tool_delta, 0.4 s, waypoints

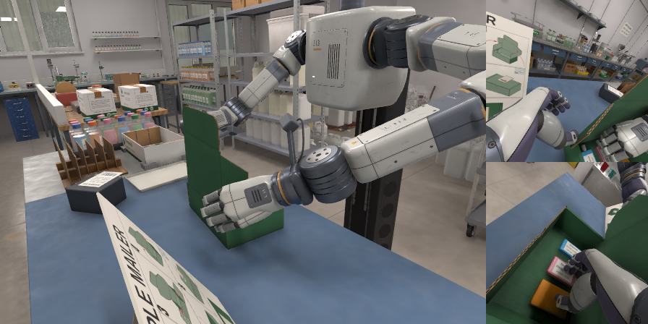R -84 391 747, -6 99 10, 48 11 -87, 49, tips 15 14 124, 21 78 125, 5 79 125, -12 80 122, -28 82 109. L -51 279 535, -41 53 74, 87 0 49, 46, tips 15 -18 124, 21 -79 125, 4 -78 125, -13 -79 122, -28 -81 109. Base. Camera 428, -2 35 94, 100 5 0

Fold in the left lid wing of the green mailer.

R499499509501500500502t500500500i500503501m500500500l500500500 L527534526500500500504t501505500i500501500r500500500l500500500 B500500500
